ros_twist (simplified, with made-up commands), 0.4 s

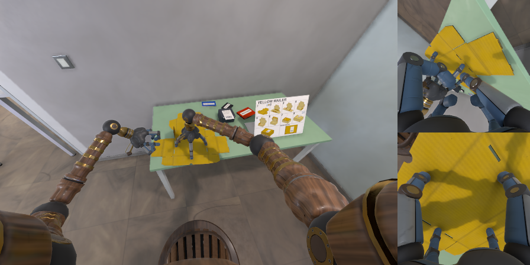R 695 17 18, 0 0 -100, 100 0 0, 195, tips 0 -109 179, 110 0 179, 0 110 179, -110 0 179. L 656 239 97, 12 -67 -73, -11 73 -68, 14, tips 0 0 179, 34 0 132, 0 -34 132, -34 0 132. Base. Camera 111 -3 816, 66 -4 -75, -6 -100 0

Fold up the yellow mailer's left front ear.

right_twist: {linear: {x: 0.000, y: 0.000, z: 0.000}, angular: {x: 0.00, y: 0.00, z: 0.00}}
right_gripper: {position: 0.185}
right_thumb: {thumb_x: 0.000, thumb_y: 0.000, thumb_z: 0.000}
right_index: {index_x: 0.000, index_y: 0.000, index_z: 0.000}
right_middle: {middle_x: -0.002, middle_y: -0.001, middle_z: 0.003}
right_ring: {ring_x: 0.000, ring_y: 0.000, ring_z: 0.000}
left_twist: {linear: {x: -0.165, y: 0.029, z: -0.023}, angular: {x: 0.00, y: -0.01, z: 0.06}}
left_gripper: {position: 0.015}
left_thumb: {thumb_x: 0.000, thumb_y: 0.000, thumb_z: 0.000}
left_index: {index_x: 0.000, index_y: 0.000, index_z: 0.000}
left_middle: {middle_x: 0.000, middle_y: 0.000, middle_z: 0.000}
left_ring: {ring_x: 0.000, ring_y: 0.000, ring_z: 0.000}
cmd_vel: {linear: {x: 0.000, y: 0.000}, angular: {z: 0.000}}
